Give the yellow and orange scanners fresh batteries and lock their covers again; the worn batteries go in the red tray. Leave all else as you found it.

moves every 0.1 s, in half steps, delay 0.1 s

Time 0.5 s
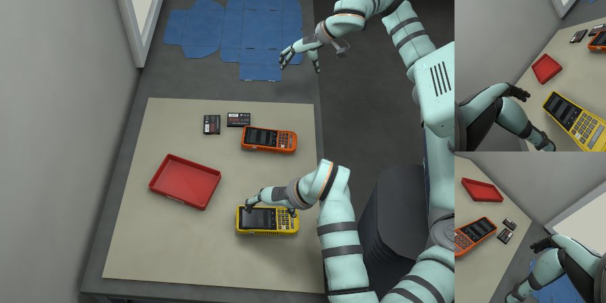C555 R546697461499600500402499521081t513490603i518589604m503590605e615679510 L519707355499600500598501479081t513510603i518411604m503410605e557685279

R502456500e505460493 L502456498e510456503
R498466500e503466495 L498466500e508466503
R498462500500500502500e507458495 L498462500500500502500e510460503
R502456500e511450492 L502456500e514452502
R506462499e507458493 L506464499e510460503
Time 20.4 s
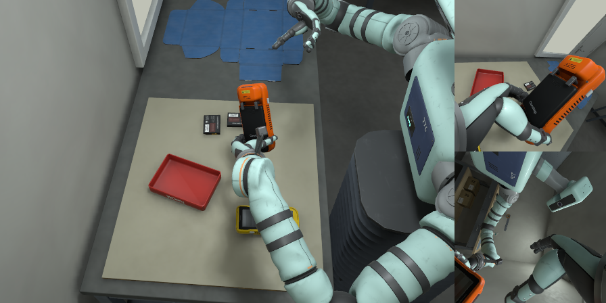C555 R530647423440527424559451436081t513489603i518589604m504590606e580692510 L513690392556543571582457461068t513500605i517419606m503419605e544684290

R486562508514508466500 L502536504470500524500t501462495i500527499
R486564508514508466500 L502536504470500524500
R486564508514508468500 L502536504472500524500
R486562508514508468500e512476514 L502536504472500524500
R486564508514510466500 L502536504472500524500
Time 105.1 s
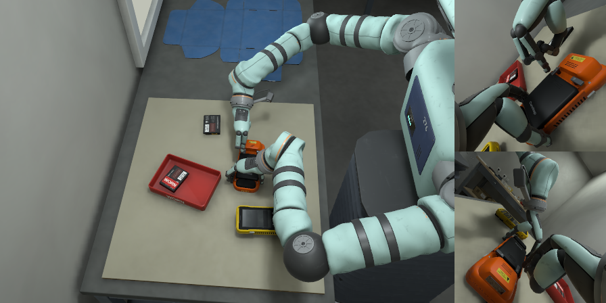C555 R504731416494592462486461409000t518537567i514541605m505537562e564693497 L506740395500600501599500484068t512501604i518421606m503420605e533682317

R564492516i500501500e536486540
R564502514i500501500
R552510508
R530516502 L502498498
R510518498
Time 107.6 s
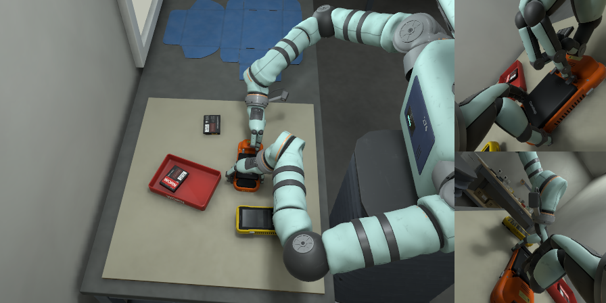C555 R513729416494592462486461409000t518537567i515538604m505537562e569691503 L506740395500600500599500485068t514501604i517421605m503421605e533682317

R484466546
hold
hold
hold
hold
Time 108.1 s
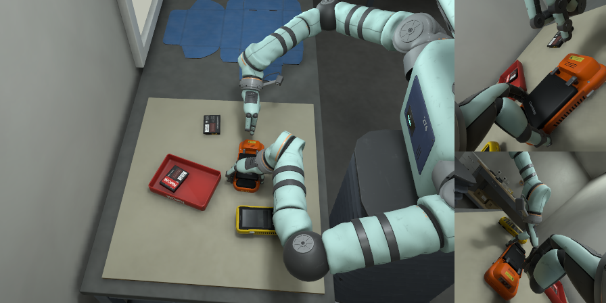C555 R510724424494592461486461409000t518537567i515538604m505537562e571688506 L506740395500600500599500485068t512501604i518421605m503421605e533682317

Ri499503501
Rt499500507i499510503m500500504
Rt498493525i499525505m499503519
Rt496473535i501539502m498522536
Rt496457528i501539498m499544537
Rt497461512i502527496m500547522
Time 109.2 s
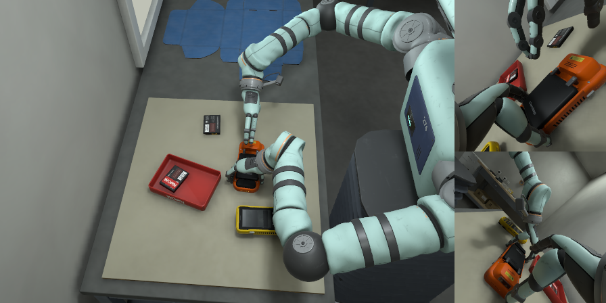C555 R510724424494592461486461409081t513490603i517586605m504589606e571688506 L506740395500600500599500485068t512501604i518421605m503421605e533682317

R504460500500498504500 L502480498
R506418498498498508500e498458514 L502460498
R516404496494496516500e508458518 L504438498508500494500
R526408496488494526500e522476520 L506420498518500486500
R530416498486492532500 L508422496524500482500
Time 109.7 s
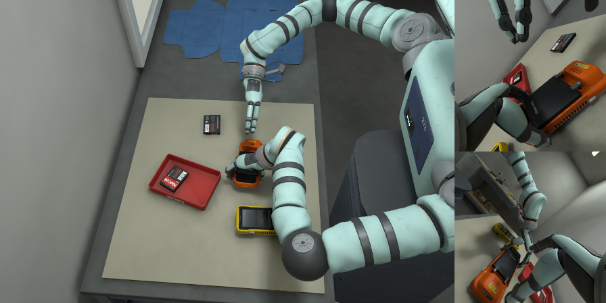C555 R511710424488591459490458410081t513490603i517585605m504590605e573681509 L506732395502600503599499485068t512501604i518421606m503420605e532678316

R528422498486490534500 L508436494528500478500
R526426498486492534500 L506446494528500476500t504459495
R526428496486492532500 L506450496530500476500
R526428496486490532500 L506452496530498478500
R526428498486490534500 L508452496530498478500
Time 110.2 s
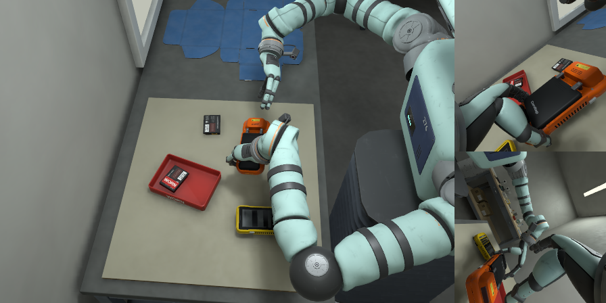C555 R518688424465577447512448416081t513490603i517585605m504590605e581679514 L509716395522594527597483482068t512501604i518421606m503420605e534672305

R528428498484492534500e516512506 L508452496530500476500
R528428496484492534500e508520500 L508454496530500476500
R526426498486492534500e500540490 L508454496530500478500
R524428498486492532500e494538486 L506454494528500478500
R524430496486492532500e490526486 L508456496528500476500
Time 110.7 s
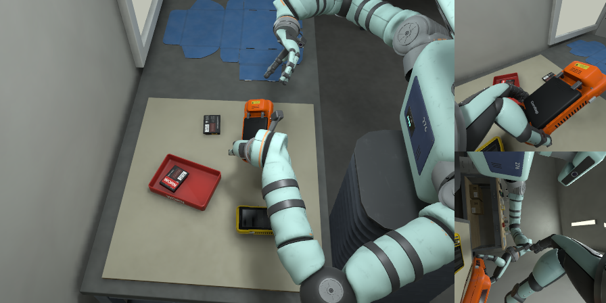C555 R524668423448555435536445425081t513490603i517585605m504590605e584684515 L511703396540576551592468476068t512501604i517421605m502421605e538673296

R526428496486490534500e482530482 L508456496530500476500
R526428498486490534500e472538472 L510454498530500478500
R524430498486492532500 L510454498530500478500
R516452498490494522500 L508456498530500476500
R508482498 L508456498530500476500
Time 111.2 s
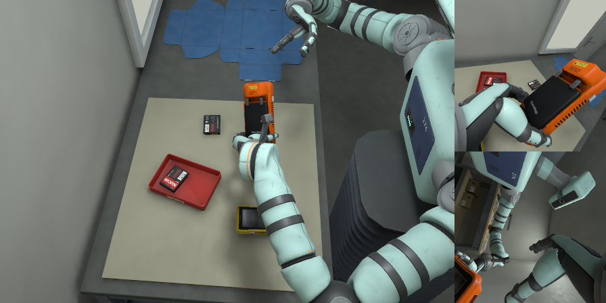C555 R530648423441528425559451435081t513490603i517585605m504590605e580691510 L513690396554548569583456465068t512501605i517421605m502421605e541676292

R504494498498500502500 L510456498528500478500
L512456498528500478500
L512456500530500476500
R502498496 L510456500530500476500
R486504478 L510458500530500478500
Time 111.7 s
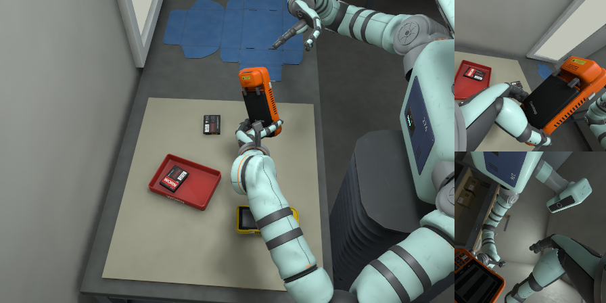C555 R531646423440524424561452437081t513490603i517585605m504590605e579692509 L516678396561515577572450452068t512501605i517421605m502421605e544682290

R468512456 L512458500528500478500
R460516446 L512456500528500478500
R462514446 L512456500530500478500
R472510456 L508472500520500484500
R480508468 L506488500
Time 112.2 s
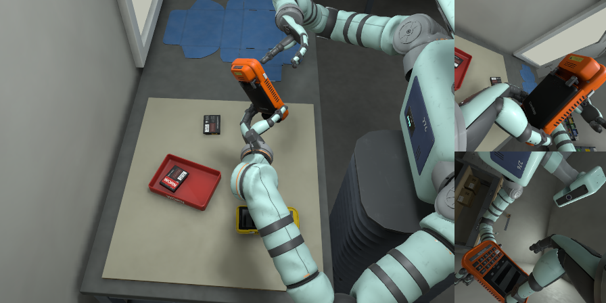C555 R522649412441524423561452437081t513490603i517585605m504590605e570693502 L518665396561480577561451439068t512501605i517421605m502421605e546690291

R490504482
hold
hold
hold
hold
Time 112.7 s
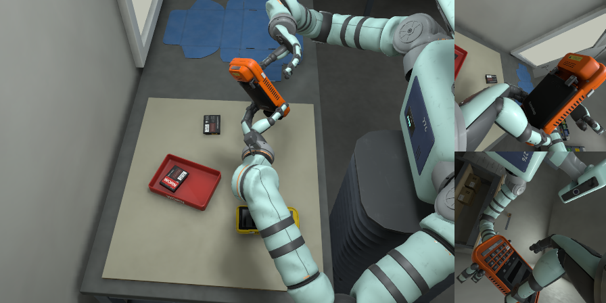C555 R519651408440524423561452437081t513490603i517585605m504590605e566694499 L518664396560476576560451437068t512501605i517421605m502421605e546691291

L504496500
R504496502 L504496502
hold
L504496500
hold
hold
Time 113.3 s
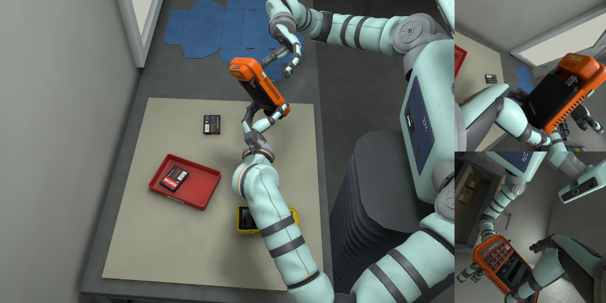C555 R519650408440524424561452437081t513490603i517585605m504590605e566694499 L519664396560476576560451437068t512501605i517421605m502421605e546691291

R488504480496500498500
R474510464494502498500
R474508464
R484504474
R492502484
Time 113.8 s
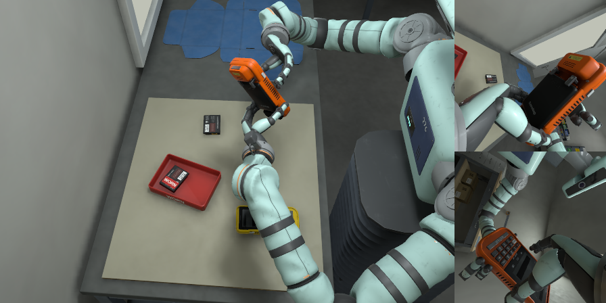C555 R514653402440523423560450438081t513490603i517585605m504590605e563696494 L518664396560476576560451437068t512501605i517421605m502421605e546691291

R496500492e494498494
R500498496e496496498
Ri500504499
Ri501505498
Rt500507501i500502499m500497500
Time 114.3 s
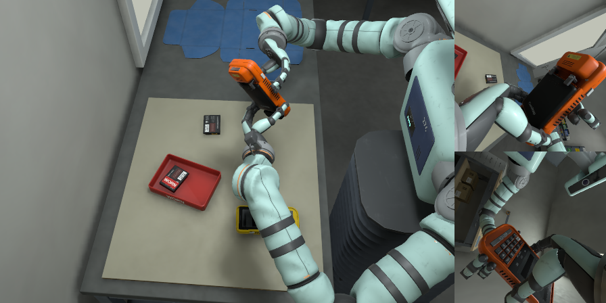C555 R513653400440523423560450438081t513490603i517587605m504590605e561695493 L519664396560476576560451437068t512501605i517421605m502421606e546691291

Rt500513501m500491500
Rt499514501m500488500
Rt499503500i500501500m500488500
Rt500507501i500496501m499500500
Rt501523500i500486503m500496500
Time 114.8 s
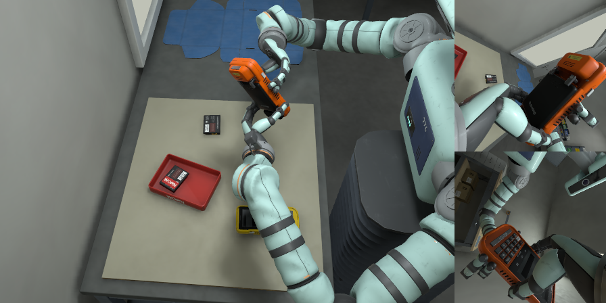C555 R513653400440523423560450438073t513498604i517586605m504581605e561695493 L519664396560476576560451437068t513501605i517421605m502421606e546691291

Rt502538496i500478503m500490500
Rt502541494i499476502m500486500
Rt503541493i499475501m500485499
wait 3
Lt501479500i500514500m500507500
Lt500499500i500500501m500501500
Lt500501500i500499500m500499500
Lt500501500i500499500m500499500
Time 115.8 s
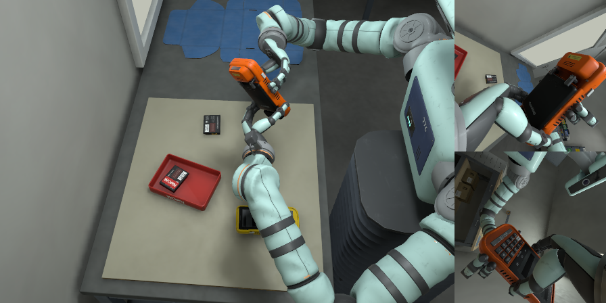C555 R513653400440523424560450438068t513501605i517581606m503581605e561695493 L519664396560476576560451437071t512503604i517419606m502420606e546691291

Lt500501500i500499500m500498500
Lt500502500i500498500m500497500
Lt501506499i500493499m500492500
Lm501493500
hold
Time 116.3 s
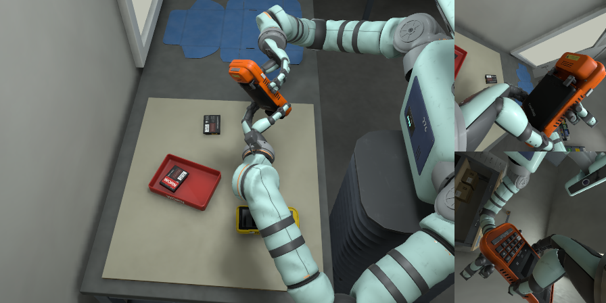C555 R513653400440523423560450438068t514501605i517581606m503581605e561695493 L519664396560476576560451437081t513508604i517413605m502413606e546691291

Li500499500
Lt500501500
Rt500541492i500477501
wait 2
L492502488
L476508464
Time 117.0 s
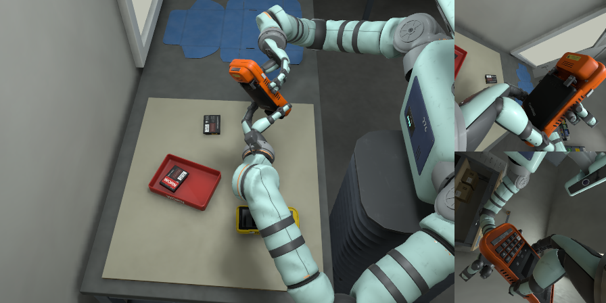C555 R513653400440523423560450438068t513501605i518582606m504581605e561695493 L518664396560476576560451437081t513511603i517412605m503411606e546691291

R512500514502500496500 L460514444
R530510538506504490500 L450520432
R534524546512508484500 L446520426e510524502
R522542534518508478500 L446518426e506534518
R510554522520510474500 L458516444e502528522
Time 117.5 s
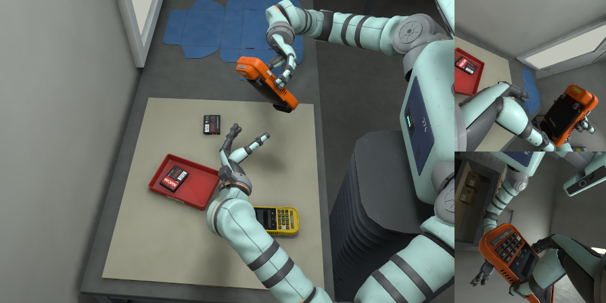C555 R518658407439534428553449432068t513501605i518582606m504581605e568693501 L505669379560476576560451437081t513511603i517412605m503411606e549695289

R506558518520512474500 L480508474
R506558518522510474500
R508556518522510474500
R508556518522512474500
R506556518520512474500
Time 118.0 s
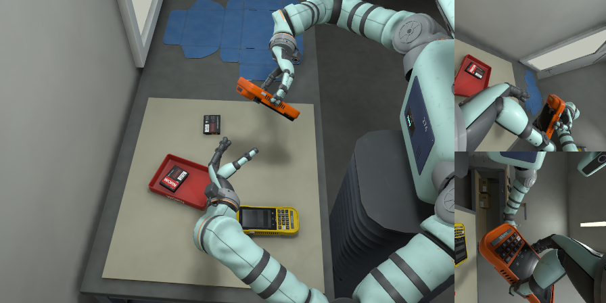C555 R519676413445561444532453418068t513501605i518582606m504581605e575685510 L501671373560476576560451437081t513511603i517412605m503411606e550698291

R506558516520510474500e506466512
R506558516522510474500e502466510
R506556516522512472500
R506558516522512472500
R504558516522512474500
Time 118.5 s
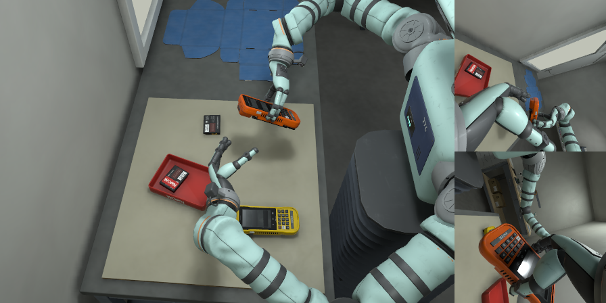C555 R520695418459583464511465407068t513501605i518582606m504582605e577676513 L501671373560476576560451437081t513511603i517412605m503411606e550698291

R504556518522510474500
R506556518520510474500
R506558516520512474500
R504558516522512474500t503541493
R502560516522512474500
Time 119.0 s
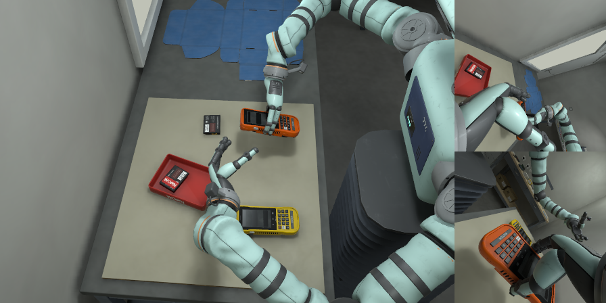C555 R521713424479597485494484401068t512501605i518582606m504582605e574674512 L501671374560476576560451437081t513511603i517412605m503411606e550698291

R504566514518510476500
R504574512516508482500
R504570508512506488500
R504552504
R502534500t504541493i498478502
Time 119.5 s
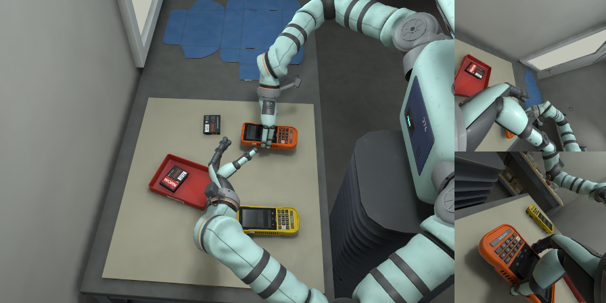C555 R522733428496600501485500401068t512501605i518582606m504582605e570679508 L501671373560476576560451437081t513511603i517412605m503411606e550698291

R502520500500500500500
R504510500
hold
hold
hold
hold
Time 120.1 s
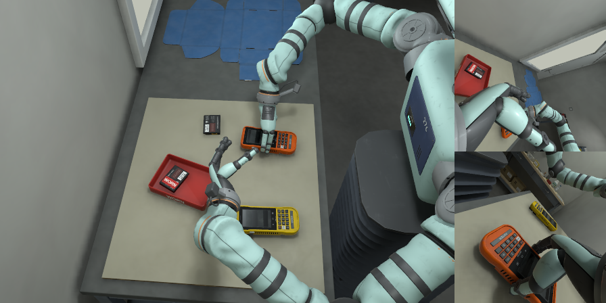C555 R522737428496600500485500401068t513501605i516583606m503582605e570682507 L501671373560476576560451437081t513511603i517412605m503411606e550698291

Rt502531497i500483502m501489500
Rt500511500i500494501m500496500
Rt500499500i500501500m500501500
Rt500499500i500501500m500501500
Rt500499500i500501500m500502500
Rt500499500m500502500
R502498500t500495500i500501500m500505500
Rt500490498i501502499m500506500
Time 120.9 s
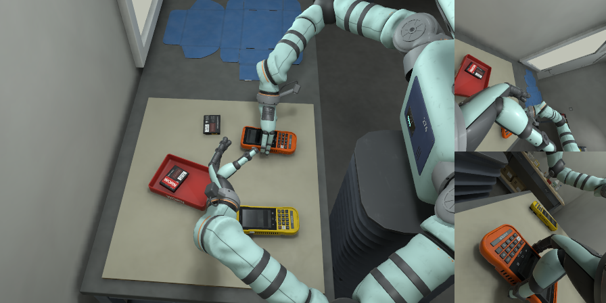C555 R522737428496600501485500401076t513497604i516586605m503585605e570683507 L501671373560476576560451437081t513511603i517412605m503411606e550698291

Rt500493499i501503499
Ri502503499m501502500
hold
hold
R502494500
R502480500
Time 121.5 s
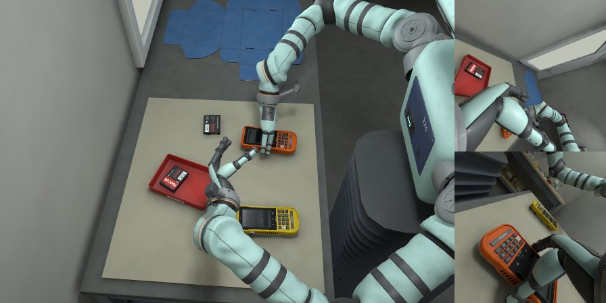C555 R522737428496600501485500401081t513489603i518588605m504590605e570683507 L501671373560476576560451437081t513511603i517412605m503411606e550698291

R502460500i499501499
R502432500
R502416498
R502442498i500503499
R502480500
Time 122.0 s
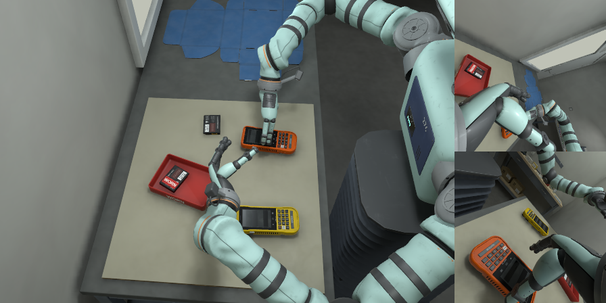C555 R522723428496600501485500401081t513489603i517586605m504590605e569675508 L501671373560476576560451437081t513511603i517412605m503411606e550698291

hold
hold
hold
hold
Le498480488
Le498462474
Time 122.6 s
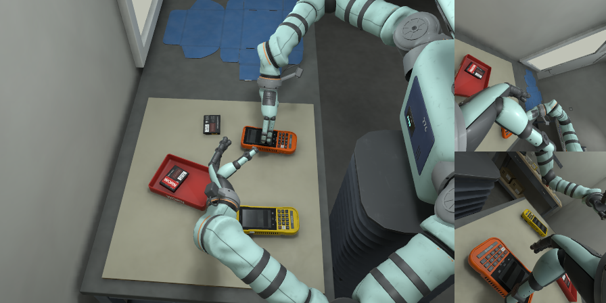C555 R522722428496600501485500401081t513489603i517588604m504590605e569674509 L501671373560476576560451437081t513511603i517412605m503411606e550698291

Le496454472
Le496456478
R502496500
hold
L502498500
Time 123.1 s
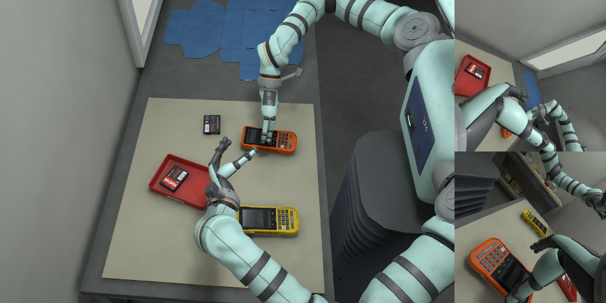C555 R522722428496600501485500401081t513489603i517588604m504590605e569674509 L501671373560476576560451437081t513511603i517412605m503411606e549688285

hold
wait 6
L506508498498506514500
L510520496496514528500e492518522
L510524496494516532500e490526528
L510524496494516532500e490524530
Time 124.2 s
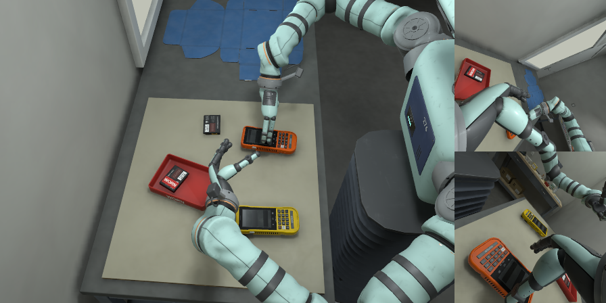C555 R522722428496600501485500401081t513489603i517588604m504590605e569674509 L502674373566484573562456435081t513511603i517412605m503411606e549690287

L510524496494516530500e490522530
L510522496494516530500e490518528
L512524496494516532500
L512524496494518532500
L512524494494518532500
